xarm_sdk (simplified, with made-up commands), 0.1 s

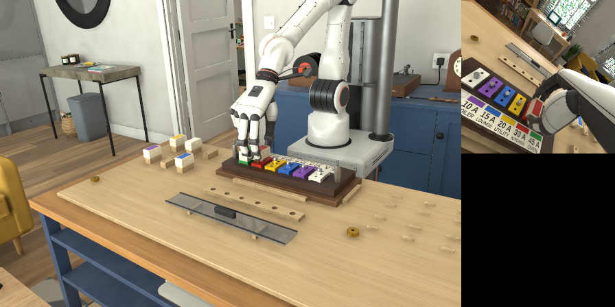R 501 1 937, 0 -1 -100, 100 1 0, 47, tips 22 31 177, 34 99 178, 9 99 178, -15 61 80, -31 60 72. Base. Camera 1372 619 1358, -71 -60 -37, -62 78 -7
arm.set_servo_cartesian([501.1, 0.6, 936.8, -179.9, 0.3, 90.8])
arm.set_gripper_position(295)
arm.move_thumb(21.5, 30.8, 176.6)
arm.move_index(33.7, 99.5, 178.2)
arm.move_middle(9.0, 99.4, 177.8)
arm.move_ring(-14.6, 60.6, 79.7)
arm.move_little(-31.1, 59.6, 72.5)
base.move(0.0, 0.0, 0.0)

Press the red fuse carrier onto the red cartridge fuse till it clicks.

arm.set_servo_cartesian([500.0, 0.3, 920.8, -179.7, 0.3, 90.8])
arm.set_gripper_position(200)
arm.move_thumb(26.5, 77.6, 160.6)
arm.move_index(30.7, 74.4, 171.2)
arm.move_middle(7.5, 76.5, 169.8)
arm.move_ring(-14.3, 60.6, 79.1)
arm.move_little(-30.5, 59.5, 72.5)
